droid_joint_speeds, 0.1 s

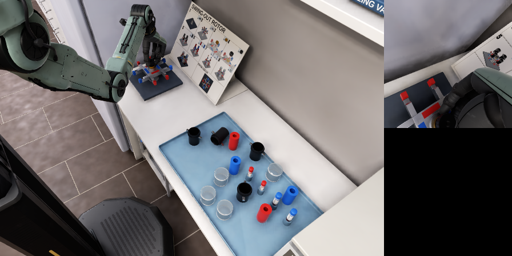R joints -39 29 77 -4 -90 16, 548 397 117, -32 -12 -94, 86 37 -34, 25, tips 21 34 148, 31 78 149, 8 78 150, -14 52 67. Torso joints 684. Base. Camera 91 -565 949, 36 51 -79, 81 -59 -2

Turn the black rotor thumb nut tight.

[-0.11, 0.02, -0.03, -0.42, -0.22, 1.50, 0.91, 0.000, 0.000, 0.000, 0.000, 0.000, 0.000, 0.000, 0.000, 0.000, 0.000, 0.000, 0.000, 0.000, 0.000, 0.000, 0.00]
